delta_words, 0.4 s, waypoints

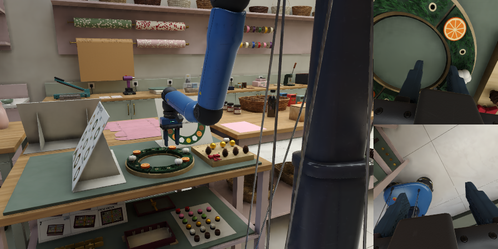R 710 255 1302, 0 100 0, 100 0 9, 94. L -76 370 1154, 0 100 0, 95 0 33, 41. Base. Camera 466, 0 24 97, 100 1 0

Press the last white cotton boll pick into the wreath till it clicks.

R right 0 L right 126 away 71 ccw 12 B500500500
